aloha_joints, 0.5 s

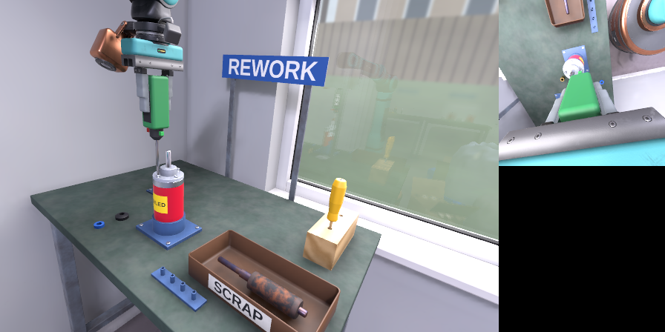R joints -41 1 84 0 95 -74, 516 392 1101, 0 0 -100, -91 -42 0, 42. Camera 415 -178 1168, 49 81 -32, 87 -49 9
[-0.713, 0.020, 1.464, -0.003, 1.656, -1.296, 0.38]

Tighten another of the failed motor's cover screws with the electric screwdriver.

[-0.712, 0.020, 1.478, 0.000, 1.645, -1.296, 0.29]
